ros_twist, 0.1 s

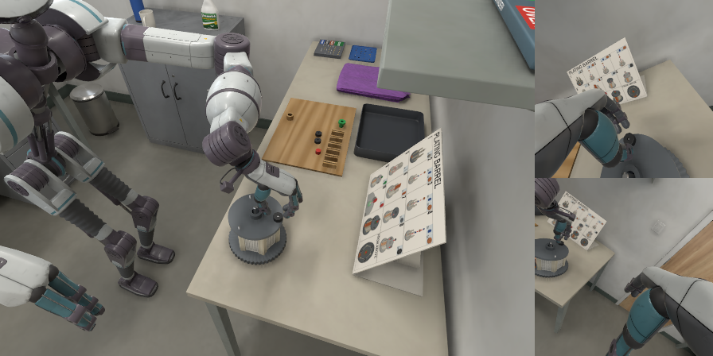R 515 -496 340, 0 0 -100, 100 0 0, 119, tips 21 -14 152, 30 130 154, 6 130 155. L 795 -97 173, 0 -1 -100, -95 -31 1, 31, tips 22 -32 153, 34 -84 154, 9 -84 155. Base. Camera 915 -585 844, -20 65 -73, 96 27 -2

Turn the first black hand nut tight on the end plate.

right_twist: {linear: {x: 0.000, y: 0.000, z: 0.000}, angular: {x: 0.00, y: 0.00, z: 0.00}}
right_gripper: {position: 0.119}
right_thumb: {thumb_x: 0.000, thumb_y: 0.000, thumb_z: 0.000}
right_index: {index_x: 0.000, index_y: 0.000, index_z: 0.000}
right_middle: {middle_x: 0.000, middle_y: 0.000, middle_z: 0.000}
left_twist: {linear: {x: -0.007, y: 0.006, z: -0.081}, angular: {x: 0.03, y: 0.00, z: 0.10}}
left_gripper: {position: 0.032}
left_thumb: {thumb_x: 0.000, thumb_y: 0.000, thumb_z: 0.000}
left_index: {index_x: 0.000, index_y: 0.000, index_z: 0.000}
left_middle: {middle_x: 0.000, middle_y: 0.000, middle_z: 0.000}
cmd_vel: {linear: {x: 0.000, y: 0.000}, angular: {z: 0.00}}
